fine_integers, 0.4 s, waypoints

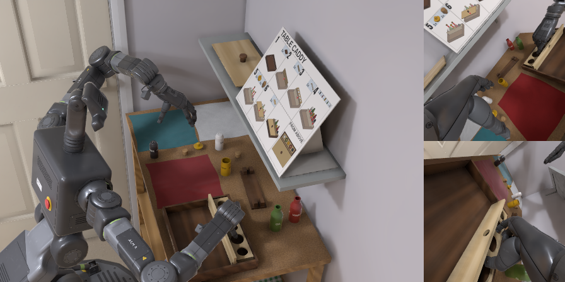R 458 -363 46, 32 -8 -94, 25 97 1, 39, tips 16 13 124, 16 87 126, 6 45 63, -10 42 56, -22 41 51. L 454 13 244, 0 0 -100, -80 60 0, 96, tips 15 12 123, 21 -106 124, 4 -106 125, -13 -107 122, -28 -104 102. Base. Camera -270 -1378 1468, 41 65 -64, 86 -52 2
45843,-36295,4626,3597,27841,-490,3856,1566,1255,12450,1553,8707,12581,601,4515,6297,-1004,4196,5629,-2179,4137,5120,45368,1349,24360,-14129,28049,67,9600,1503,1197,12309,2111,-10564,12424,399,-10617,12530,-1255,-10690,12154,-2815,-10436,10223,0,0,0

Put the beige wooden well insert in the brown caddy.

45819,-36237,4108,3720,27878,-609,2293,1646,3485,12133,1698,6410,12373,602,4441,6261,-958,4078,5752,-2129,4098,5151,45442,1359,24351,-14220,28002,101,9600,1501,1194,12310,2112,-10562,12425,399,-10616,12531,-1257,-10692,12153,-2817,-10434,10224,14,5,6
